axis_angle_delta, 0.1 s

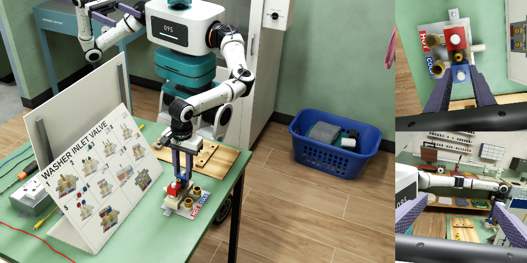R 306 -82 429, -2 99 -12, 100 3 3, 128. L 579 423 79, 0 0 -100, 19 -98 0, 34. Base. Camera 1347 1070 992, -64 -49 -59, -61 79 0

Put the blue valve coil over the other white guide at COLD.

right position: 0.0 0.0 0.0
left position: 0.0 0.0 0.0; rotation: 0.74 -0.58 0.34 0.1; gripper: 4.9
base: 0.0 0.0 0.0
